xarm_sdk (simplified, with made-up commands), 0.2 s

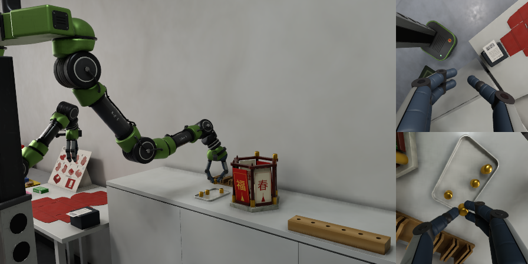R 636 -467 61, -4 7 -100, -37 93 8, 8, tips 0 -13 145, 12 13 147, -12 12 146. L 437 178 160, -9 -2 -100, 87 49 -9, 19, tips 0 19 145, 12 -18 147, -12 -18 146. Base. Camera -868 -1120 509, 89 43 -14, 43 -90 -3
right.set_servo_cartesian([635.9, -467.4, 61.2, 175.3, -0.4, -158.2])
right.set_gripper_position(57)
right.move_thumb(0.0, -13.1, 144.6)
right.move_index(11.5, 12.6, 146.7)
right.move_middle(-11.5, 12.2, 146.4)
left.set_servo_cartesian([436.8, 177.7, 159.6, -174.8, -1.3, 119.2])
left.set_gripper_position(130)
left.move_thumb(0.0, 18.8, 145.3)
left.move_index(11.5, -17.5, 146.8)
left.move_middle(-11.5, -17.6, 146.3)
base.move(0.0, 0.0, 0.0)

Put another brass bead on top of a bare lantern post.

right.set_servo_cartesian([635.4, -478.6, 81.0, 175.9, 0.6, -160.0])
right.set_gripper_position(0)
right.move_thumb(0.0, -2.4, 139.8)
right.move_index(11.5, 3.0, 143.0)
right.move_middle(-11.5, 3.4, 142.7)
left.set_servo_cartesian([436.7, 177.9, 159.6, -174.8, -1.3, 119.2])
left.set_gripper_position(131)
left.move_thumb(0.0, 18.9, 145.1)
left.move_index(11.5, -17.6, 146.2)
left.move_middle(-11.5, -17.7, 146.3)
base.move(0.0, -0.1, 0.0)
